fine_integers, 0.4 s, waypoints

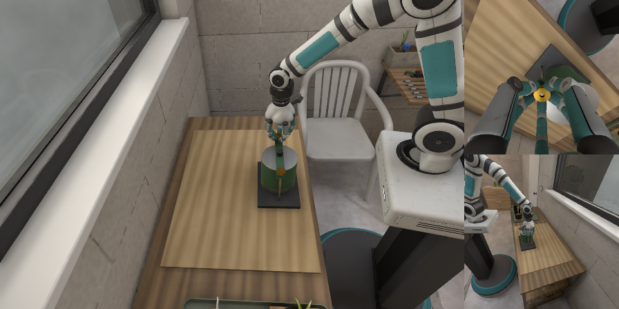R 500 -112 201, 0 0 -100, 4 100 0, 23, tips 0 -19 147, 19 -6 146, 12 17 146, -11 16 146, -17 -6 146. Base. Camera 411 694 903, 23 -67 -70, -96 -27 -6
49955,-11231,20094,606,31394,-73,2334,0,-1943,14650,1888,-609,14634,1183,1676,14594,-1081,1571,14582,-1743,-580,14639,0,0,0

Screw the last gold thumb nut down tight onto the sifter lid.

49910,-11192,20113,13668,28236,-11,876,0,-686,14000,102,-8,13549,247,256,13673,-235,253,13705,-107,-23,13654,0,-17,2
